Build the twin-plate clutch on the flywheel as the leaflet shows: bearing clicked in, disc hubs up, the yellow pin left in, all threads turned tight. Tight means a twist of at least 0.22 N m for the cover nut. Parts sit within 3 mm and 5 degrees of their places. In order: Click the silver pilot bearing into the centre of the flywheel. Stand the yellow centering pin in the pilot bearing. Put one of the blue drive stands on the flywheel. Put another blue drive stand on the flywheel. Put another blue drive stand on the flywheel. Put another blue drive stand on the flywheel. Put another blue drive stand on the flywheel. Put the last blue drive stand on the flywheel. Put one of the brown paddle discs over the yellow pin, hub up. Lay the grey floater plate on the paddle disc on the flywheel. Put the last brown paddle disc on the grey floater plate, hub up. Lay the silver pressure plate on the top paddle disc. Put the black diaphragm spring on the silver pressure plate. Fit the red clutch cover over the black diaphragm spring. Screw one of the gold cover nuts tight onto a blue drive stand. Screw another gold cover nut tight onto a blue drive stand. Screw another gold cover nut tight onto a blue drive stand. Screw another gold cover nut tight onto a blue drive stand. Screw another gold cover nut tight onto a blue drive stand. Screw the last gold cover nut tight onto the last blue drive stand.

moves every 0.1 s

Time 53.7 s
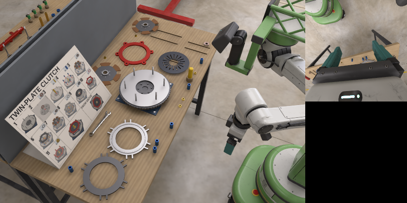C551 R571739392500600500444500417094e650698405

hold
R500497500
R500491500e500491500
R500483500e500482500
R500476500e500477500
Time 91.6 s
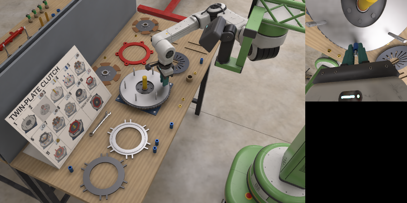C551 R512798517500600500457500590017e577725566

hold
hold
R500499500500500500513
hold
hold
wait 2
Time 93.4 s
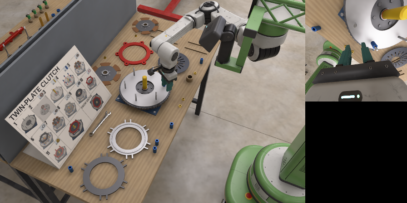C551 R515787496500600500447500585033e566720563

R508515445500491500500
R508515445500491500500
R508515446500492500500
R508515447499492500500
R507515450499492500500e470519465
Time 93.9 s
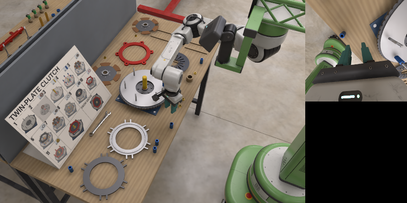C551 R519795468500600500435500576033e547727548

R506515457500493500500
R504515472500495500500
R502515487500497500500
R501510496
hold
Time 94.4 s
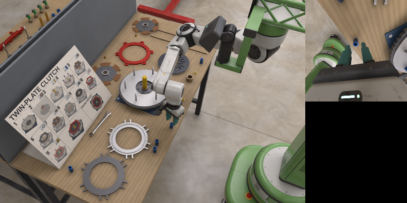C551 R520802458500600501430500571033e540733537

hold
hold
R499506499
R499513499499500500500
R500517499
R500516499
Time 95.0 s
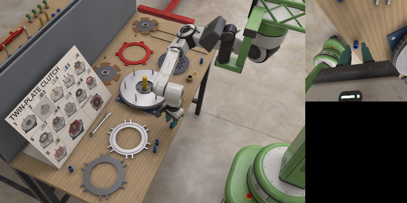C551 R520806457500600500430500571033e541736537

R500513499
R500509500
hold
R500501500
hold
R500500500500500500467
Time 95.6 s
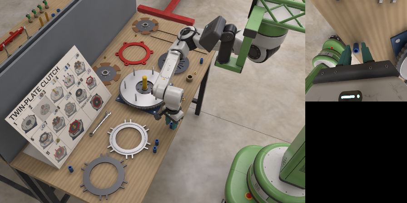C551 R520810457500600500430500571033e541738536

hold
hold
hold
hold
hold
hold
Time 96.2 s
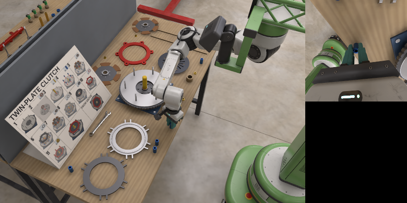C551 R520810457500600500430500571017e541738536

hold
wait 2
R500488502
R497475506
R490467518
R484466531e510478522
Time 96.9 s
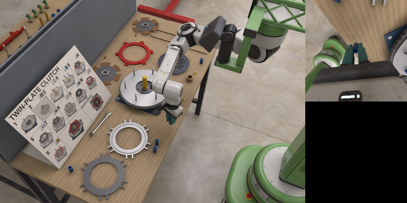C551 R518802461500600500430500571017e541732540

R480467540
R478470542
R477471543
R478471543
R479473541
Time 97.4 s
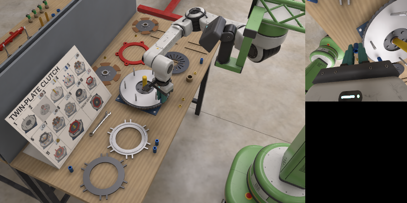C551 R507786482500600499430501571017e550720553

R481478536
R487491524
R493503513
R497506505
hold
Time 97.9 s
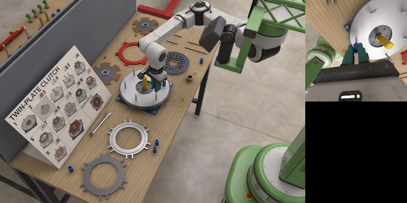C551 R501782494500600499430501571017e554716557

hold
R501500500
hold
R500502500
R500506500
R500511500
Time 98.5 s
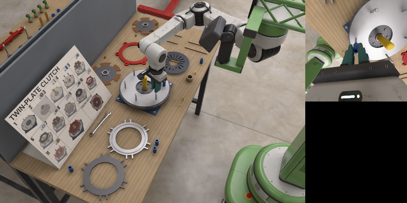C551 R501784494500600500430500571017e554716557

R501513500
R501518500
R500524500e502516497
R500526500e501516496
R500522500e501513497
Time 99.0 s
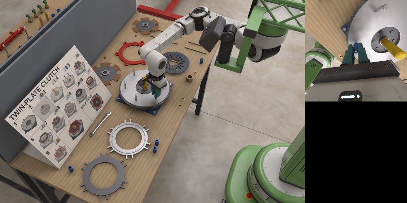C551 R501795494500600499430501571017e555723555

R500515500e500509497
R500510500e500506498
R500505500e500502499
R500502500e500502499
hold
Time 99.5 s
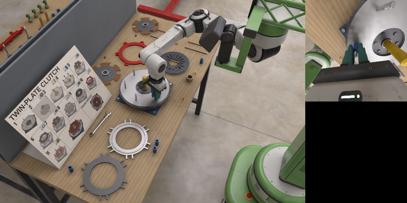C551 R501799494500600500430500571017e555725555

hold
R500500500500500500513
hold
hold
hold
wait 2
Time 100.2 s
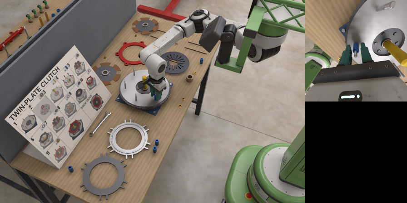C551 R501799494500600500430500571030e555726555

hold
hold
R501487500
R501474501
R504461505500501500500
R510457512501502500503
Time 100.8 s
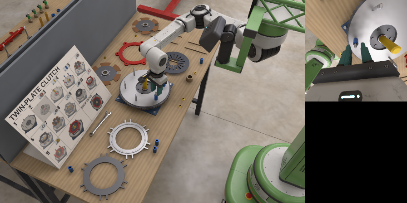C551 R502787495500600500430500572030e555720557

R522471525500504500500
R532490536500506500500
R537503542500508499500e553501525
R538505543500508499500e556502521
R538506543500508500500e559500518
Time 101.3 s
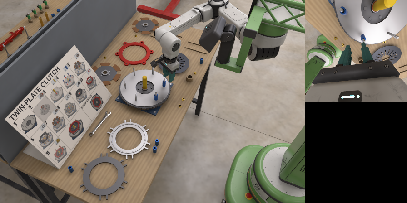C551 R519784515500600500439500580033e578716568

R538506543500507500500e560499514
R537506543500507500500
R537505543500508499500
R538505543500508499500
R538505543500507500500
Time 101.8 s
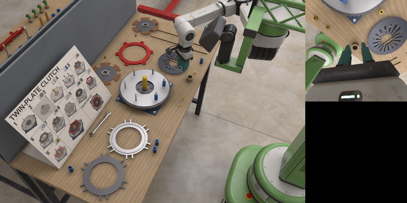C551 R539787537500600500451500587033e609714573

R538506543500507500500
R537505543500508500500e552496491
R537505544500508499500e548497489
R537505544501508500500e546496487
R537506543501508500500e541496486
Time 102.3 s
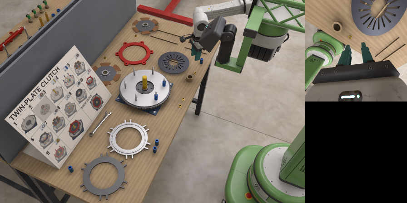C551 R558790560500600500464500593033e636712568

R536508541500507500500e534498486
R531516535500506499500e525505488
R523525526500506500500
R512526514500504500500
R505520506501502500500
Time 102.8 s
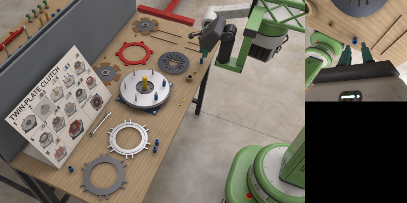C551 R570800574500600499473501596033e648715562

R500511501
hold
hold
hold
R499505497
R497512495
